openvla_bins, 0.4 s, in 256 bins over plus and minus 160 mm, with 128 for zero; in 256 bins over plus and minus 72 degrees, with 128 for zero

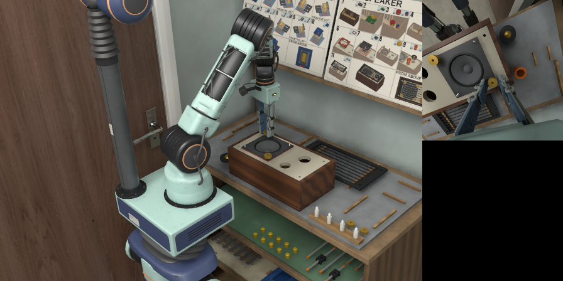R 196 -41 1891, 8 86 50, -55 -39 74, 31. Base. Camera 1090, -7 -86 -51

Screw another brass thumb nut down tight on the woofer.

128 128 128 125 84 102 35 128 128 128
